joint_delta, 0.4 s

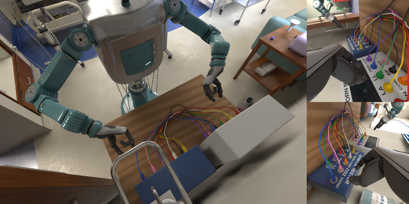R joints 39 62 -26 110 85 -44 -83, 570 -282 1009, 82 -1 -57, 0 100 0, 14, tips 15 27 125, 16 67 126, 7 45 73. L joints 45 48 -32 117 61 -51 -63, 567 184 1010, 82 0 -57, 0 100 -1, 14, tips 16 -27 124, 15 -67 125, 6 -43 74. Torso joints 286. Base. Camera 728 -239 1582, -45 24 -86, 51 86 -3

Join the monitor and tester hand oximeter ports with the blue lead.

R482527514532507507520499t500500500i500500500m500499501 L478526531524524495495500t499500500i500500500m500500500 B500500500
